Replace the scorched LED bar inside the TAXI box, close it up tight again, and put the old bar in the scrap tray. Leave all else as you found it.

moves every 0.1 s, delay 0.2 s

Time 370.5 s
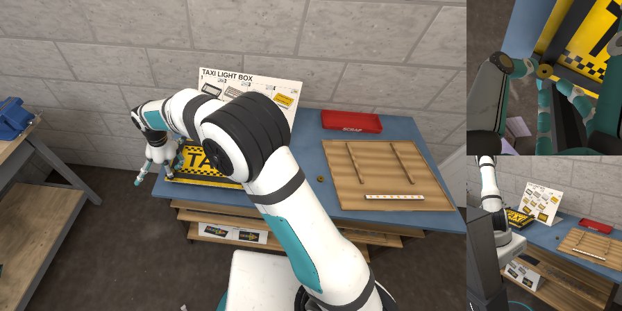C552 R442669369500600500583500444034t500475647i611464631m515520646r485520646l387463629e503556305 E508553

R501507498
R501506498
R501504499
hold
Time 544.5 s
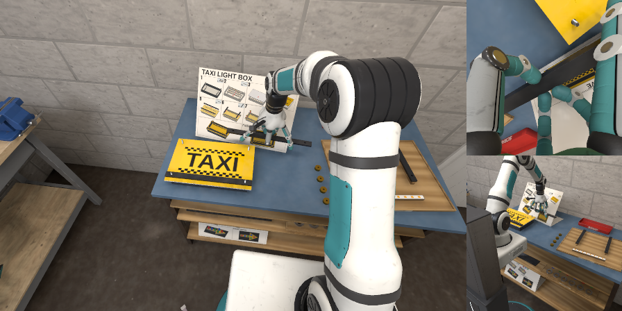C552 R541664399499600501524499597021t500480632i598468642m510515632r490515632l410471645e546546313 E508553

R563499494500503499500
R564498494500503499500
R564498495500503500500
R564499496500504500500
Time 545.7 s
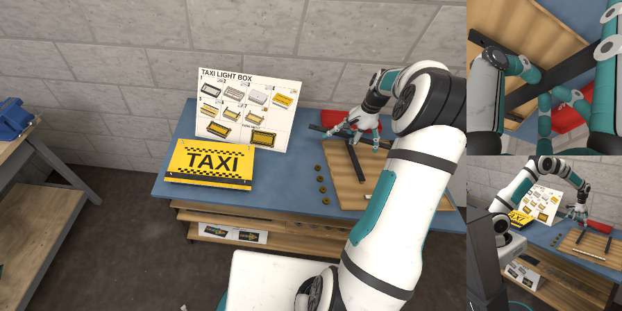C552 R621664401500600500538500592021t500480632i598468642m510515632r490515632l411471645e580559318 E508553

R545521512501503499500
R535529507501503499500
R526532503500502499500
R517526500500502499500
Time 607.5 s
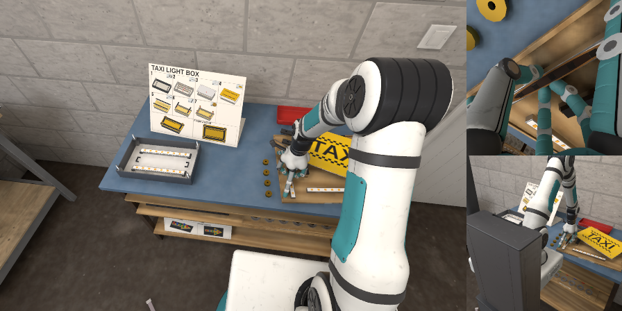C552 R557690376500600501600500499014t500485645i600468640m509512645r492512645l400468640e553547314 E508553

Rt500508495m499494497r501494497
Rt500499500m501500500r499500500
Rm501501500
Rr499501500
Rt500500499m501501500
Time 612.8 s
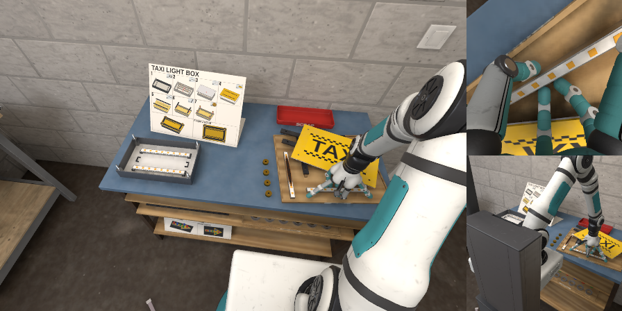C552 R598691357501600500502500600023t500480647i612464629m511516647r489516647l387463629e572544305 E508553

Rt500501500m497495500
Rt500506497m497496497r503496497
Rt500513492i496501503m494491493r507491493l503501503
Rt500520488i494502505m491487490r510487490l506502505
R500500499t500520487i494502505m491486490r509486490l508503507
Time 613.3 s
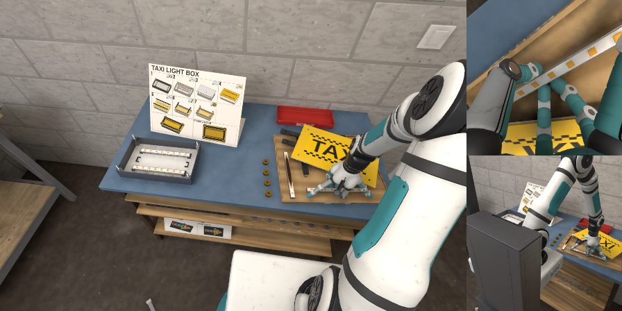C552 R598690357501600500502500600017t500483647i612464629m509513647r491513647l387463629e572544305 E508553

R500495500t500519489i494502505
R499487500i494502505r507486491l506502505
R493476500i494502504m492486491l506502505
R486467501t500519488i494502504l506502504
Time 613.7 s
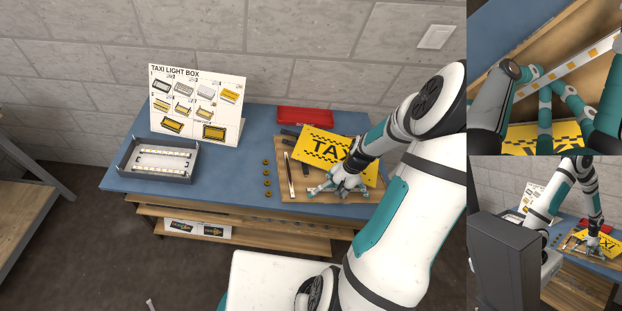C552 R598690357501600500502500600014t500484646i605466635m508513646r493513646l395466636e571543304 E508553

R476459503500501500500i494502504m493486491r506485491l503501502
R467456505i493502504l502500501
R455466508500501501500i493502504m493485491l503501502
R446480510500501501500i493502504
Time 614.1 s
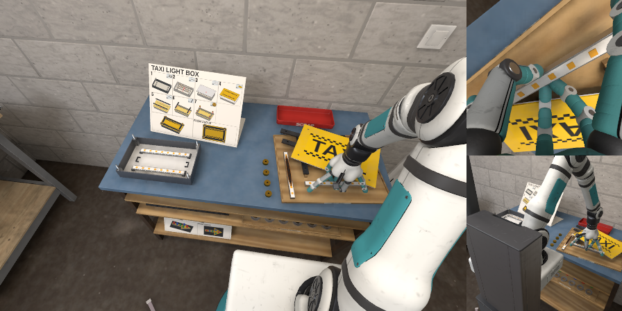C552 R590675359501600501503499600014t500484646i598468641m508513646r492513646l401468640e563535294 E508553

R441491511
R439497511500501500500
R438500511500502501500
R439500511
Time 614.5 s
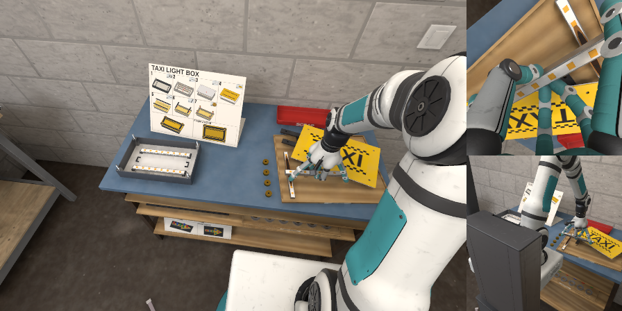C552 R567667364501600501504499600014t500484646i590470645m508513646r492513646l404469642e553533292 E508553

R439500511500501501500
R439500512
R439500512500501501500m494485491r505485491
R439499511
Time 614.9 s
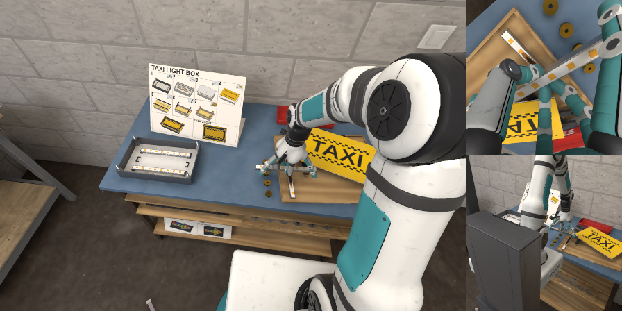C552 R541667369501600500506499600014t500484646i590471645m508513646r492512646l404469642e545535296 E508553

R439499511500501501500
R439499512
R440500512500501501500
R440500511m495484491
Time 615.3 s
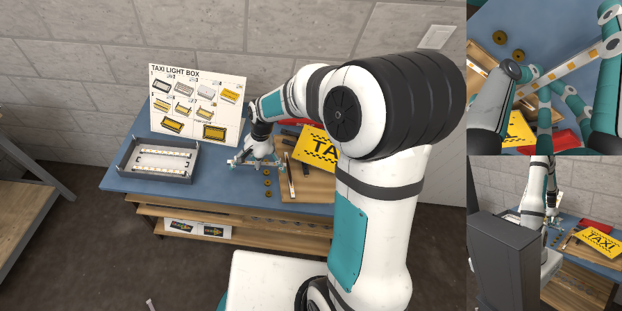C552 R515667374501600500508500600014t500484646i590471645m508513646r492512646l404469642e535539301 E508553

R439500511501501501500
R439499511
R440499511500501501500m495484491r504484492
R440499511500502501500
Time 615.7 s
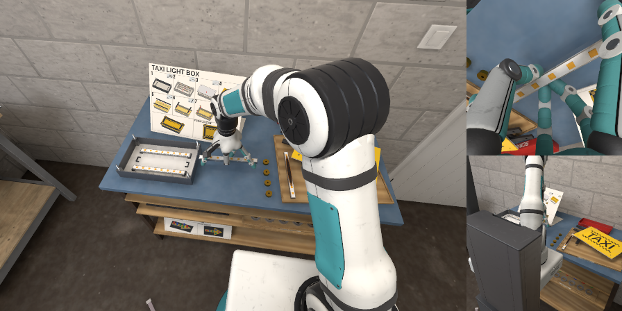C552 R488668380501600500509499600014t500484646i590471645m508512646r492512646l404469642e523546306 E508553

R440499511
R440499511501501500500
R440499511
R441501511501501501500
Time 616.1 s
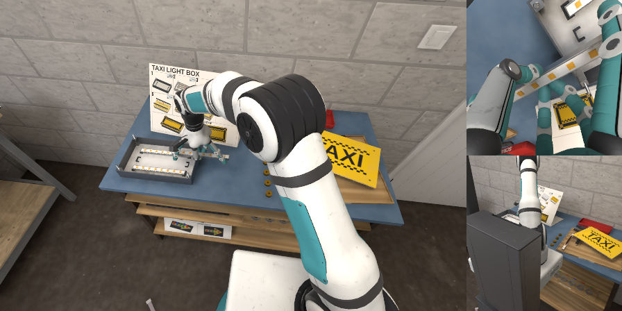C552 R462668385501600500511500599014t500484646i590471645m508512646r492512646l404469642e511557312 E508553

R447506510
R454512508500501501500
R463518506
R470522505m496484491r504484491
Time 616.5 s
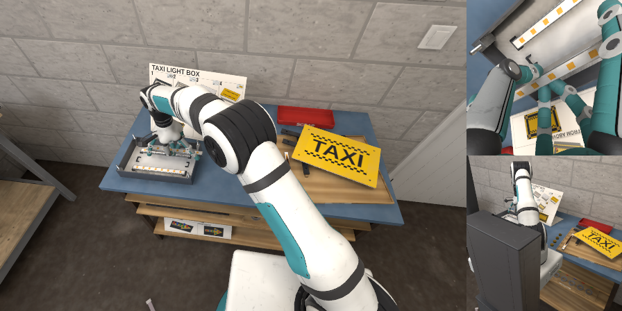C552 R438670390502600500513499599014t500484646i590471645m508512646r492512646l404469642e498575317 E508553

R480519504
R488513502501501501500
R495506500
hold
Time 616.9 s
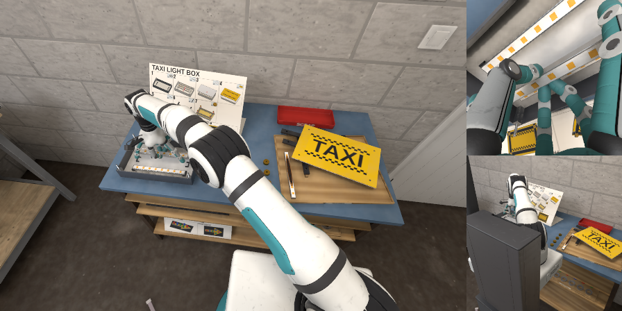C552 R427678393501600500513500599014t500484647i590471645m508512646r492512646l404469642e493589319 E508553

hold
hold
hold
Rm497484491r503484491
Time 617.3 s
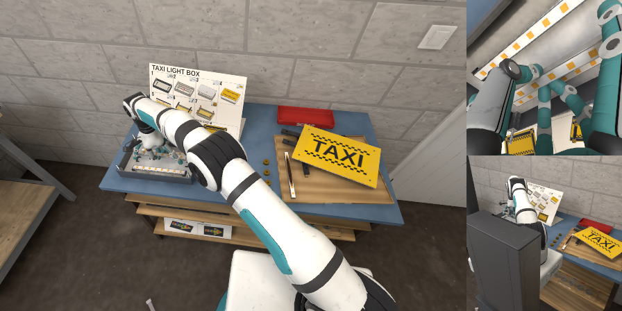C552 R426680393501600501514499599014t500484647i590471645m508512646r492512646l404469642e492590320 E508553

R502497499
hold
hold
hold
Rt500520487i506498496m497484492r502484492l496499497
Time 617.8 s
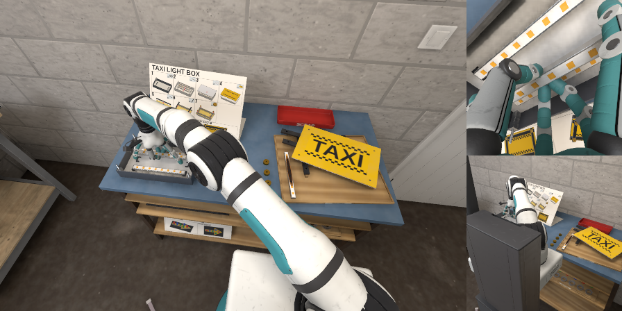C552 R426679393501600501514499599014t500484647i590471645m509512646r492512646l404469642e492590320 E508553

Ri508498495
Ri509497495
Ri510497494l496499497
Ri509497494l496498497
Rl496498496
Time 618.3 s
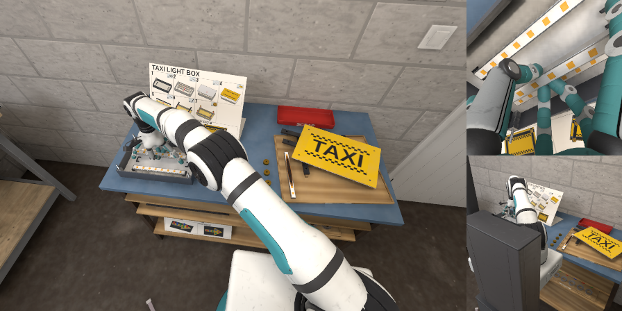C552 R426679393501600501514499599014t500483647i598468640m508512646r491511646l400468640e492590320 E508553

Ri505498496l496498496
Ri505498496l495499496
hold
hold
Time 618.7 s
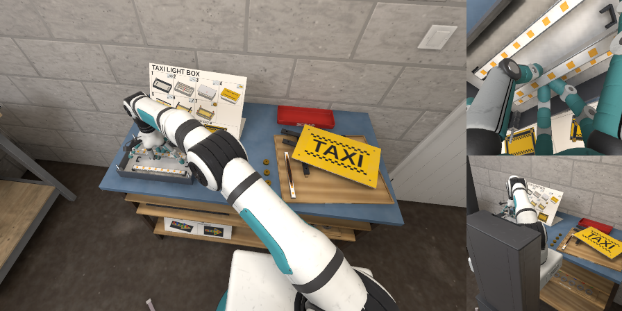C552 R426679393501600501514499599014t500483647i606465634m508512646r491511646l396466636e492590320 E508553

R502507498499499500500
R502515499498499500500
R502519499498499501500
R502516499498499501500
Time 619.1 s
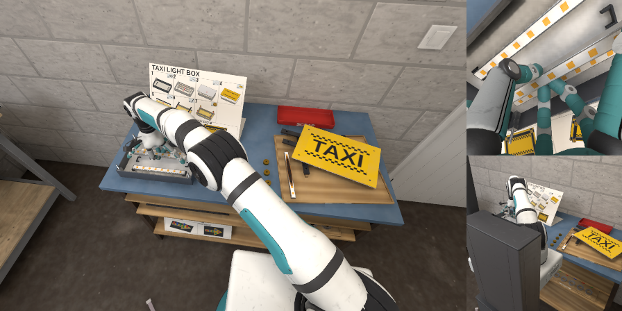C552 R426682393501600500513500599014t500483647i609464632m508512646r491511646l393466634e492593321 E508553

R502511499
R502506499
R501503498
R501502498
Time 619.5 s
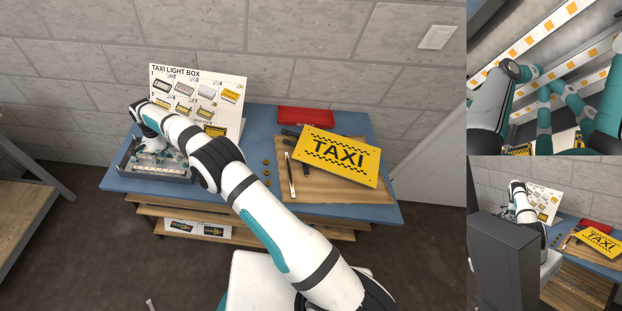C552 R426688393500600497512503599014t500483647i609464632m508512646r491511646l393466634e492597322 E508553

R501501497
R501501496
R500502495
R500502494
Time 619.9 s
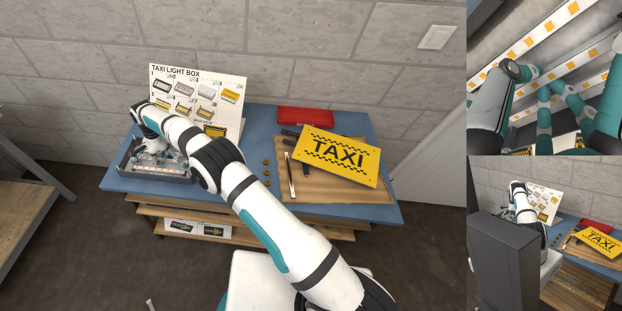C552 R426689393500600497512503599014t500484646i609464632m508512646r491511646l393466634e492597322 E508553

hold
R500500496
R499500497
R497501497
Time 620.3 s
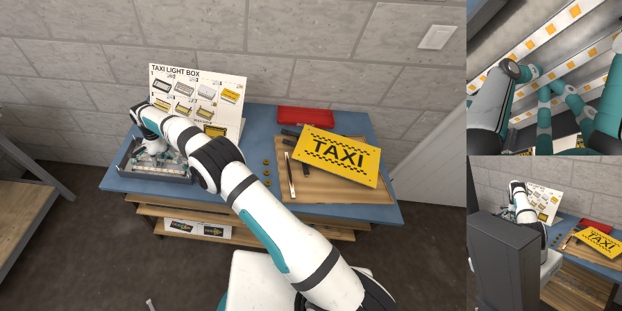C552 R426689392500600498512502599014t500484646i609464632m508512646r491512646l393466634e492596321 E508553

R497501498
R499500499
R500499500
R500498501
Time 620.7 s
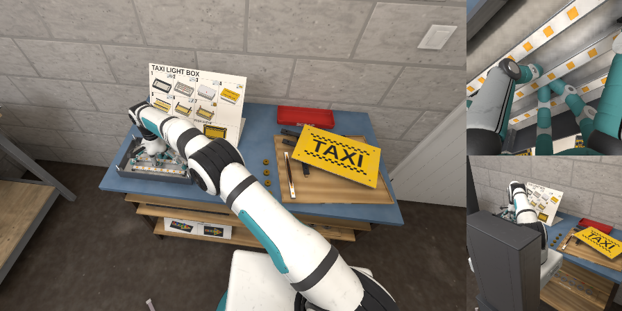C552 R425690393500600497512503599014t500484646i609464632m508512646r491512646l393466634e491599321 E508553

R500498501
R501498501
R502498499
R502498497
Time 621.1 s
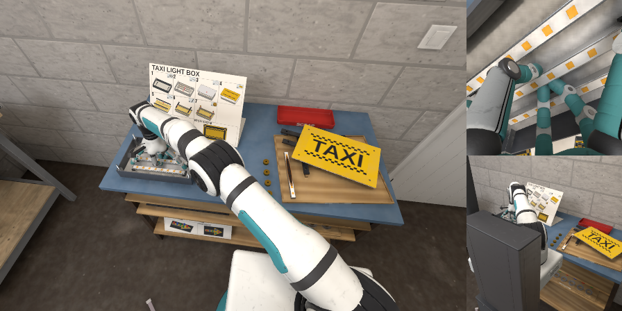C552 R425690393500600497512503599014t500483647i609464632m508511646r491511646l393466634e491600322 E508553

R502498497
hold
hold
Rt500516491i503499497m496490494r504490494l497499497
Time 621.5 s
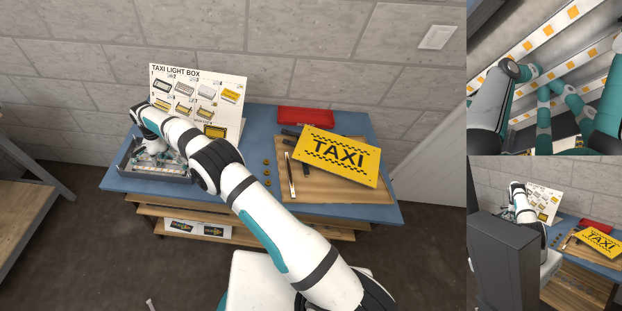C552 R426690393500600497512503599014t500483647i609464632m508511646r491511646l393466634e492598321 E508553

Rt500506497i501500499m499496498r501496498l499500499
Rt500499500i499500501m501500500r499500500l501500501
Rm501500500r499500500
Rt500499500m501500500r499500500
Rm501500499
Rt500498499m502502499r497502499
Rt500497499r497503499
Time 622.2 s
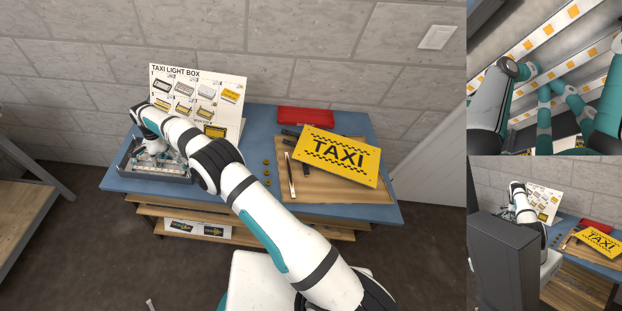C552 R426690393500600497512503599018t500480647i609464632m509513646r491513647l393465634e492598321 E508553

Rm502502500
Rt500499500i501500499m502502500l498500499
Rt500501500i503500498m502502501r499502501l496499497
R501496498i503499497l496499497
R501492497501500500500l497499497
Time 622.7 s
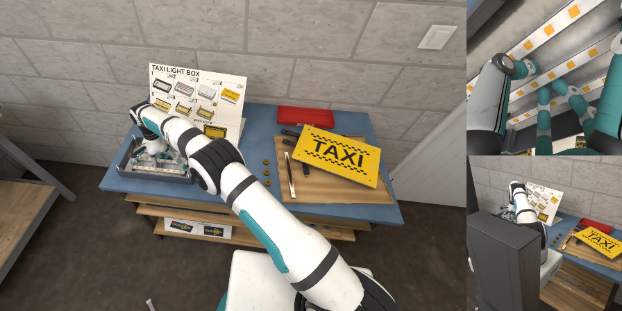C552 R426690393500600497512503599025t500478646i609464632m511515646r488515646l392465633e492598322 E508553

R501489495502501500500i501500499l498499498
R501489494502501500500i502500498
R501493495502501500500
Ri504499496m500501500
